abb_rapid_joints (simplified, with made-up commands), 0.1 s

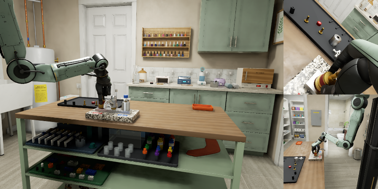R joints 36 4 99 30 -82 -55, 522 -177 914, 0 0 -100, 93 36 0, 15, tips 20 32 148, 20 79 150, 8 54 76, -13 51 67. Torso joints 786. Base. Camera -400 -786 1143, 92 35 -17, 36 -93 2
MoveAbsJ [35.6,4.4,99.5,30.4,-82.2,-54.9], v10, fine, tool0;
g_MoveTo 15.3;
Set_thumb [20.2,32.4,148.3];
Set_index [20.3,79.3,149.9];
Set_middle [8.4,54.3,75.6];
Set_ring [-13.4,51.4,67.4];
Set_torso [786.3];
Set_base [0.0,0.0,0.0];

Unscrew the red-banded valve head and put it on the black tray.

MoveAbsJ [37.0,10.4,91.8,36.3,-92.7,-73.6], v400, fine, tool0;
g_MoveTo 0.4;
Set_thumb [20.6,46.9,144.6];
Set_index [22.5,63.2,145.2];
Set_middle [8.3,53.6,76.0];
Set_ring [-13.4,51.8,67.4];
